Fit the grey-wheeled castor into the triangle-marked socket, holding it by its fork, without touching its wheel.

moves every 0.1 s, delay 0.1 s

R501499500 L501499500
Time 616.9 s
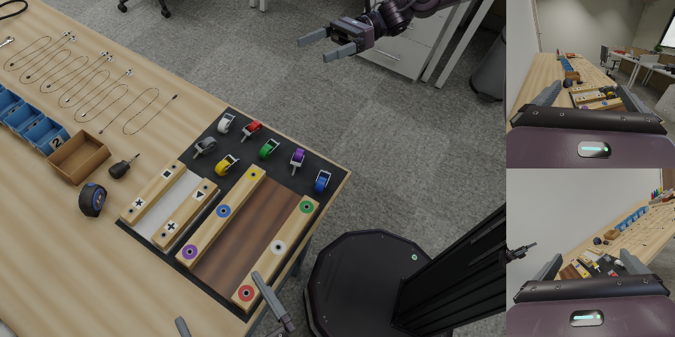C558 R532642419409507458463536586110e658593429 L486636282450507586586496551110e545559217

R501501500 L501501500
R501507500e499508500 L501506500e500508500
R501514500e500516500 L502513500e500515500
R501520500e500521500 L502520500e500521500
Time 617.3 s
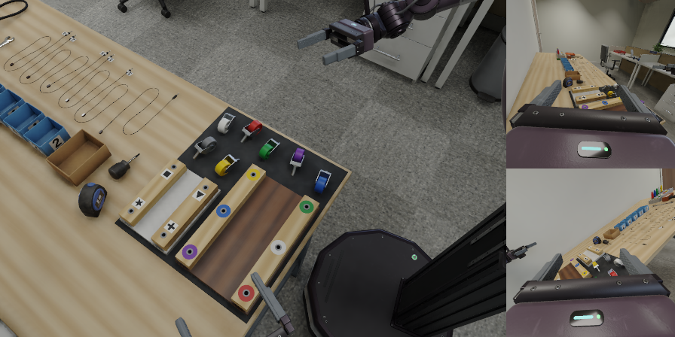C558 R532647419409507458463536586110e658597429 L486640282450507586586496551110e545562217

R501524501e498522500 L501524500e501525501
R501524500e498522500 L501524501e501525501
R502522500e499521500 L501522501e501523500
R502520500e500521500 L501520500e500521500
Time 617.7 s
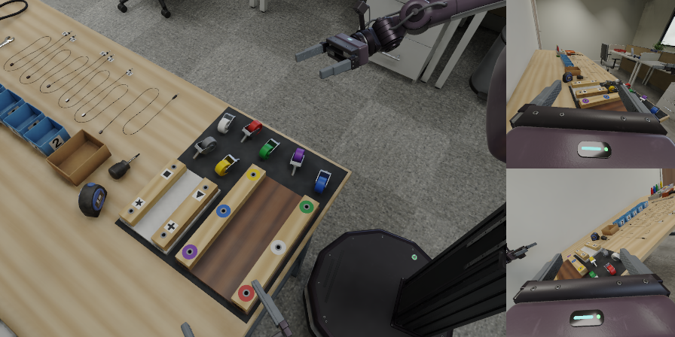C558 R532658419409507458463536586110e658606429 L486651282450507586586496551110e546573217

R501521500e499521500 L502520499e500521500
R501520500e499521500 L501519500e500520500
R501518501e500520500 L501518500e499519500
R501518501e500520500 L501518500e499519500
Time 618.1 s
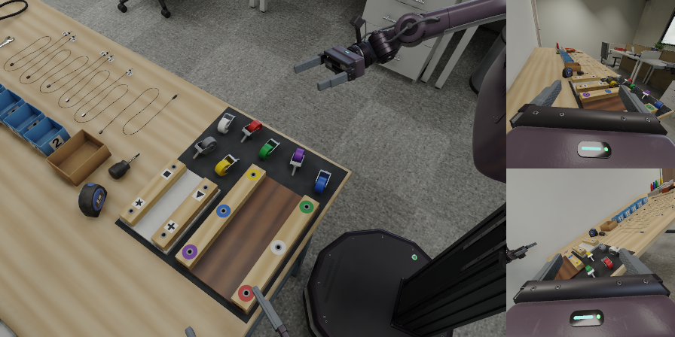C558 R532667419409507458463536586110e658615429 L486660282450507586586496551110e546582217

R502520500e499520500 L501519500e500520500
R502519500e500520500 L501519501e500520500
R501515500e501519501 L501515500e499516499
R501510500e502515501 L501509500e498510499
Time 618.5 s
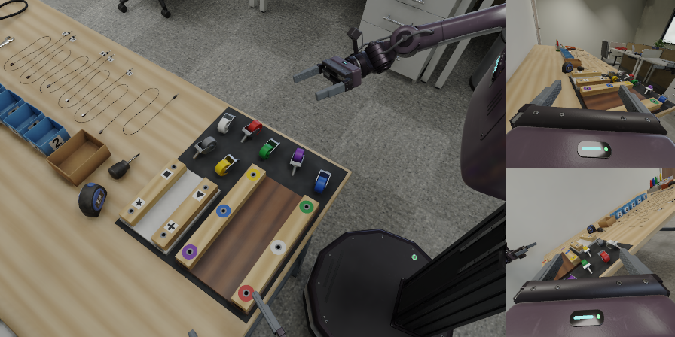C558 R532674419409507458463536586110e658624429 L486668282450507586586496551110e546590217

hold
hold
hold
hold
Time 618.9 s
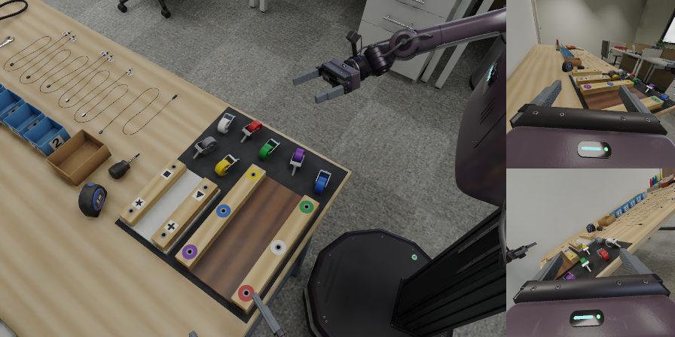C558 R532675419409507458463536586110e658626429 L486668282450507586586496551110e545591217

hold
R489494496504499497460
R476489492509497494460
R467487490512496492460
R464489488513495491500
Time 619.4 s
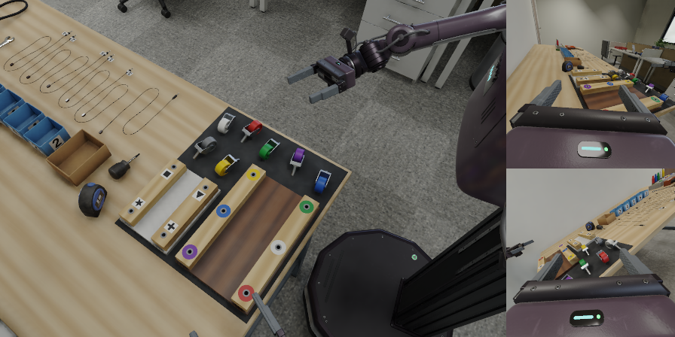C558 R525672416411516457463531588110e653625434 L486668282450507586586496551110e545591217

R461490487513494491500
R460492486514494490460
R459496486514493490466
R459499486514493490500
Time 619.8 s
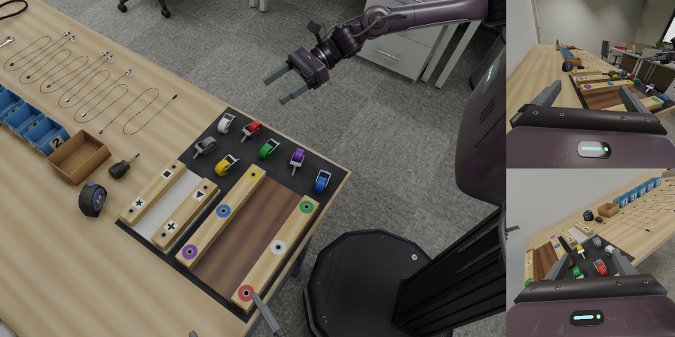C558 R506668410419538455459518589066e634628440 L486668283450507586586496551110e545591217

R458503485513492490500
R459506485513492490500
R461510485513491491500
R464515484512491491500
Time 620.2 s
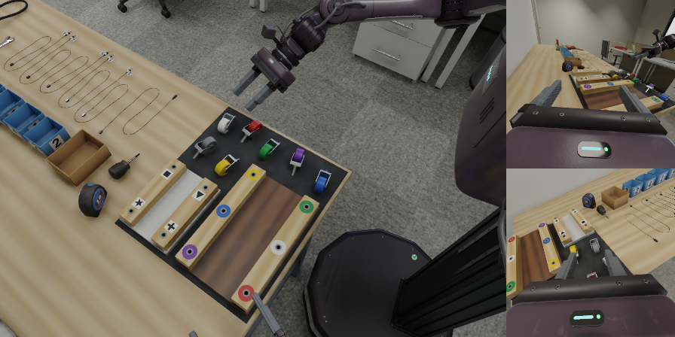C558 R485672403434560455448506585054e606628439 L486668282449507586586496551110e545591217

R469519485511492491500
R476520488509493492500
R484520491507494494500
R491517493506495495500
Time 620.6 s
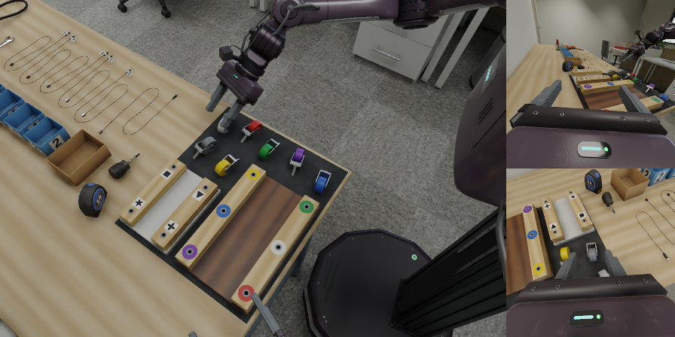C558 R473681397447574458439501579054e585624433 L486668282450507586586496551110e545591217

R496510496504497497500
R499504499
hold
R501500500500500500500
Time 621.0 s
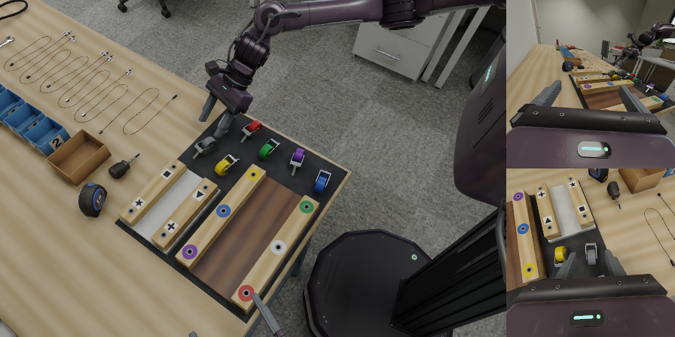C558 R472684395450577459436500577054e581622431 L486668282450507586586496551110e545591217

R501499500
hold
hold
hold
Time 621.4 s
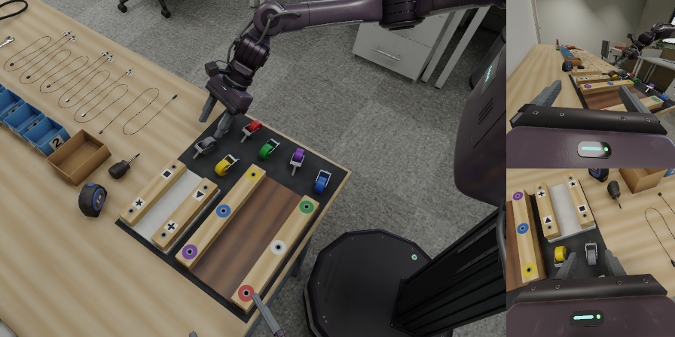C558 R472684395450577459436500577054e580622431 L486668282450507586586496551110e545591217

R502499501
R503498502
hold
hold
hold
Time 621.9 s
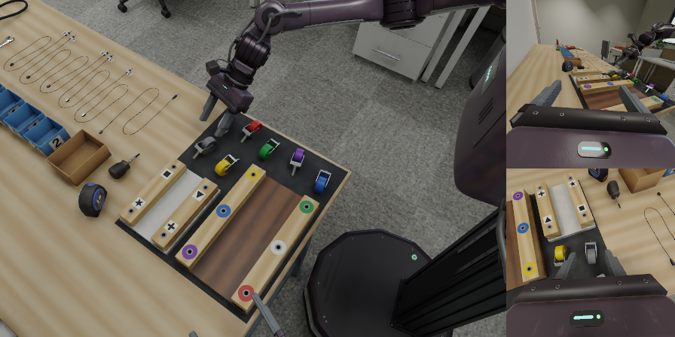C558 R472684396450577459436500577054e581622431 L486668282450507586586496551110e545591217

R498508496e494503491
R494516493
R492521492
R492520493
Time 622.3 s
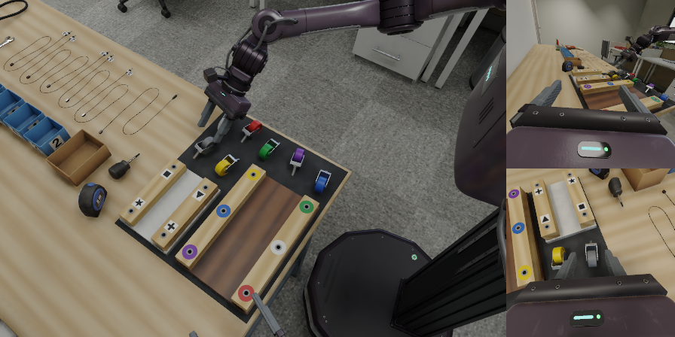C558 R469691393451577459436500577054e577623426 L486668282450507586586496551110e545591217

R493519493
R494516495
R496512496
R497509497
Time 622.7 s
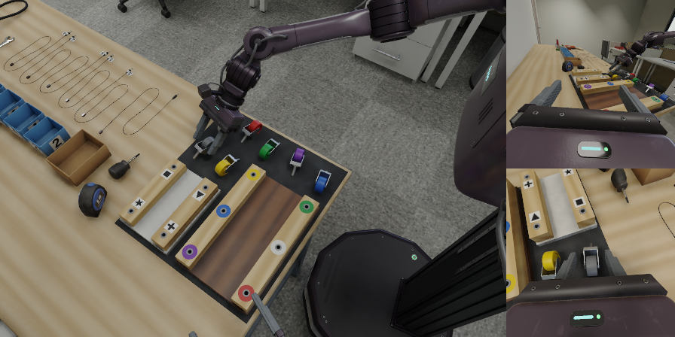C558 R466698391450577459436500577054e573623421 L486668282450507586586496551110e545591217

R499505498
hold
hold
R502498501500500500460
R502499500500500500460
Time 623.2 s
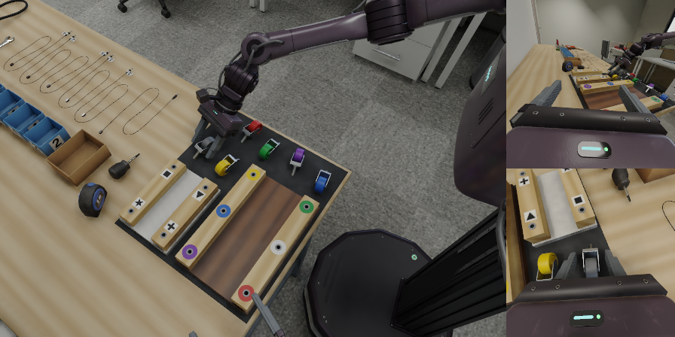C558 R465699390451577459436500577054e571623420 L486668282450507586586496551110e545591217

R502499500500500500460
hold
R502499500500500500460
R501499501500500500466
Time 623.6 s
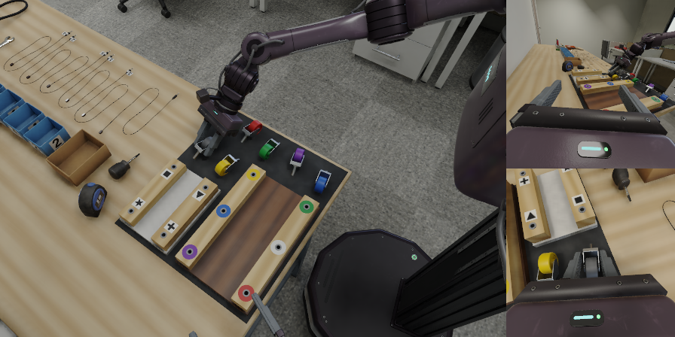C558 R465699390451577459436500577028e571623420 L486668282450507586586496551110e545591217

hold
hold
R502499500
hold
R502497500
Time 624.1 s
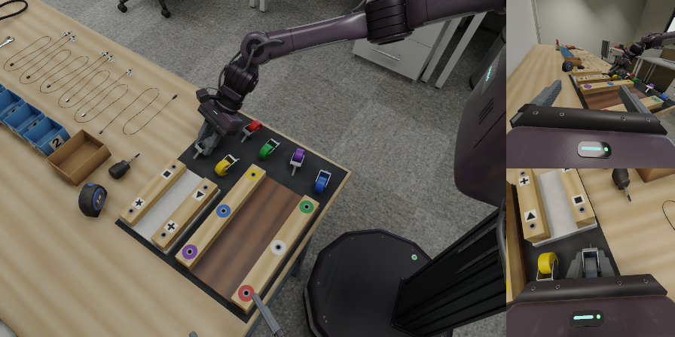C558 R465699390451577459436500577028e571623420 L486668282450507586586496551110e545591217

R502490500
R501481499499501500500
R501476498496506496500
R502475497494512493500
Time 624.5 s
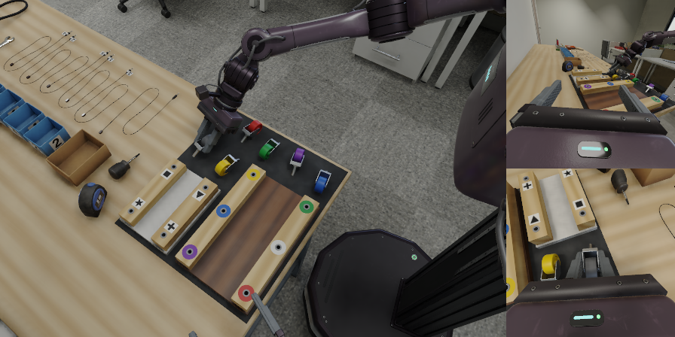C558 R465693390451577459440504580028e573622422 L486668282450507586586496551110e545591217

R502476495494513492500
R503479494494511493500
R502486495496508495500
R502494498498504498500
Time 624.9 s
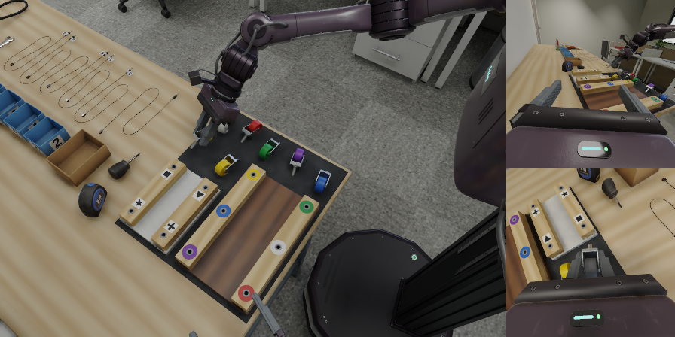C558 R466684388452579461454515587028e573622423 L486668282450507586586496551110e545591217

hold
hold
hold
R503497497497506496500e497502493
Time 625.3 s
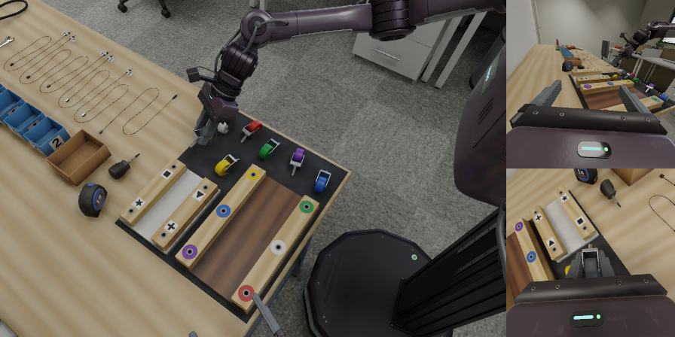C558 R466684387452579461457517589028e574623423 L486668282450507586586496551110e545591217

R504496494494512492500
R504495492493514491500
R504496493493515492500
R504496493494515492500
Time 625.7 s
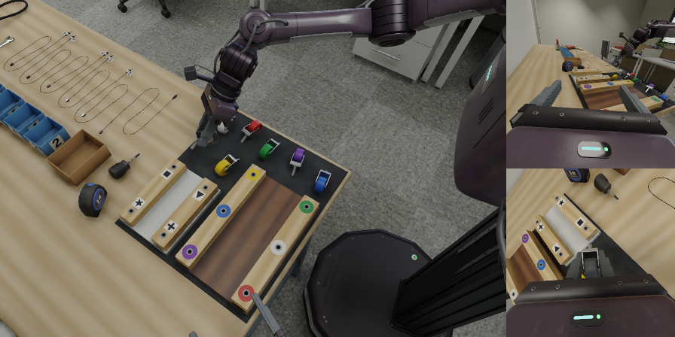C558 R467683384455581463481531593028e574625419 L486668282450507586586496551110e545591217

R504496493494515492500
R503496493493515492500
R504497492493515492500
R503497492494515492500
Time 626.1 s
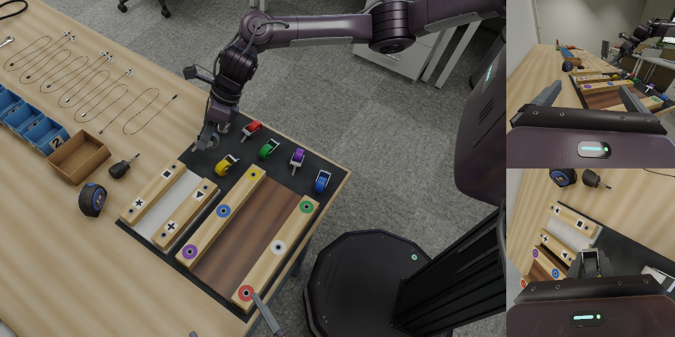C558 R468681381457583465504540591028e573626416 L486668282450507586586496551110e545591217

R503496493494515492500
R503496493494515492500
R503497493495515492500
R503497493495515493500
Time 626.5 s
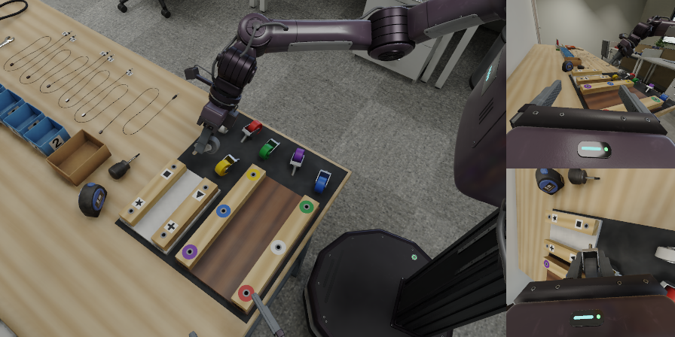C558 R468680377459585468530546584028e572627412 L486668282450507586586496551110e545591217

R503497493494515493500e498504487
R503497493494516493500
R503498493495516493500
R502497493495515493500
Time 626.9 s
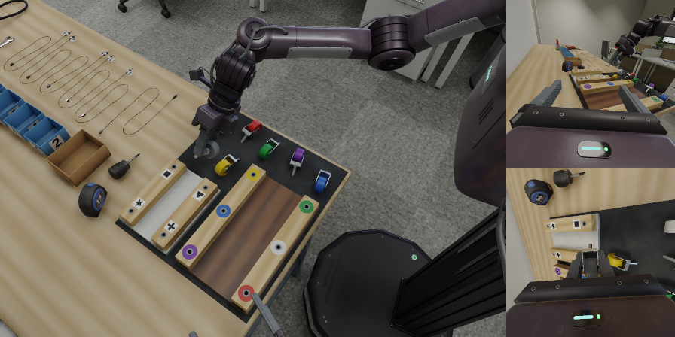C558 R469679374461587470554548569028e572629407 L486668282450507586586496551110e545591217

R502497493495515493500
R502498493495516493500
R503499493495516493500
R502497493495516493500
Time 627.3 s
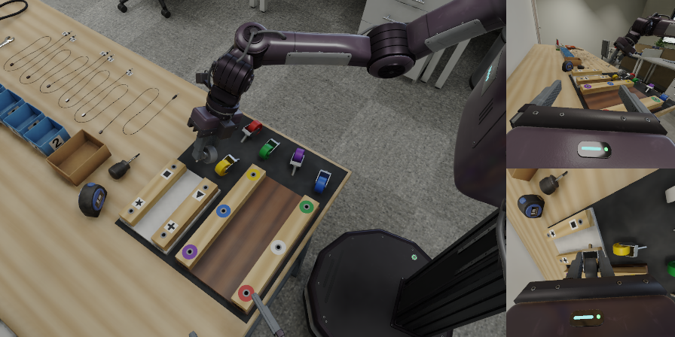C558 R469679371464589472574546550028e571630402 L486668282450507586586496551110e545591217

R502497494495516493500
R502498494495517494500
R502499493496517494500
R502499494496516494500
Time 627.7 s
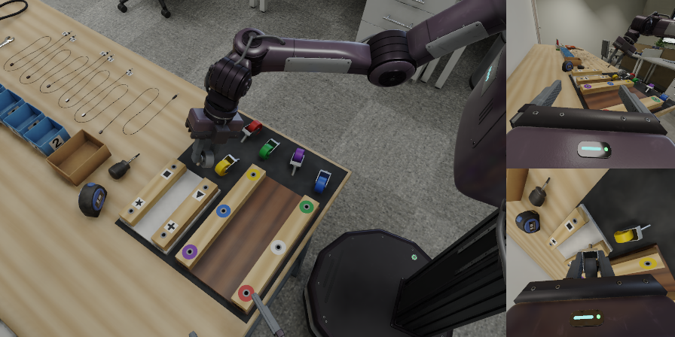C558 R470679368466591475588540525028e570631397 L486668282450507586586496551110e545591217

R502498494496516494500
R501498495496516494500
R501499494496516494500
R502500494496517494500
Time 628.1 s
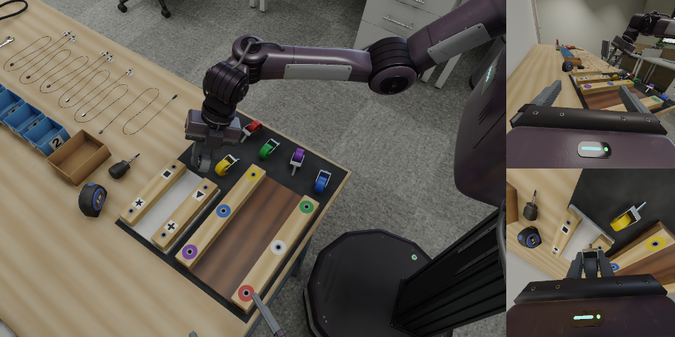C558 R470679365469592477595532500028e569631392 L486668282450507586586496551110e545591217

R502499494496517495500
R502499495496517495500e496497496
R501499495496517495500e493493500
R501500496497517495500e492492501
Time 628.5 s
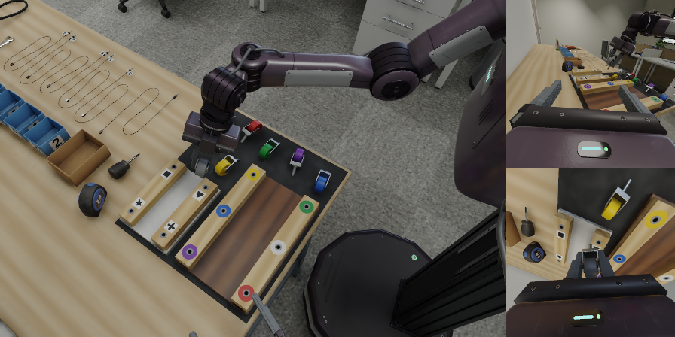C558 R470679362471594480593522470028e569630390 L486668282450507586586496551110e545591217

R502501495497517494500e491492501
R502500495496516495500e491491501
R501500496496516495500e492492500
R501501497497517495500e493493498
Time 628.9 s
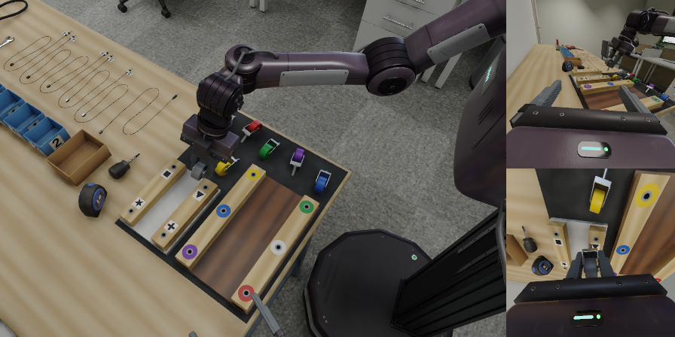C558 R470680360474595482583512446028e566628390 L486668282450507586586496551110e545591217

R502502496497517495500e493493498
R502502496497517495500e493491499
R501503497497517495500e492490500
R501503498497517496500e491490501
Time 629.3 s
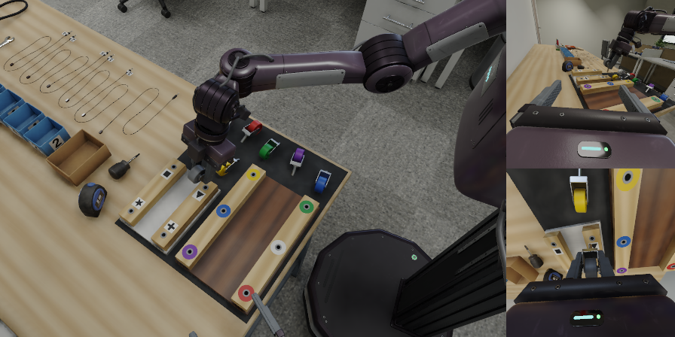C558 R469681358477596484569504428028e564625390 L486668282450507586586496551110e545591217

R502504499498516496500e492491501
R501504500499510498500e495493500
R502504500
R502503501
